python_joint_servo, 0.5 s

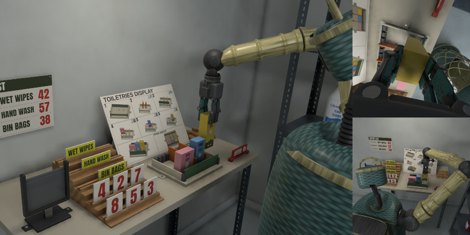R joints 147 38 40 111 128 72 129, 663 -212 217, 0 0 -100, -99 -13 0, 40. Torso joints 537. Base. Camera -216 767 659, 70 -64 -33, -65 -75 7
arm.servo_j([2.570, 0.672, 0.693, 1.929, 2.241, 1.260, 2.250])
arm.gripper.move(0.040)
torso.move(0.537)
base.move(0.000, 0.000, 0.000)

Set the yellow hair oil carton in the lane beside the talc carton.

arm.servo_j([2.552, 0.674, 0.676, 1.951, 2.217, 1.223, 2.262])
arm.gripper.move(0.033)
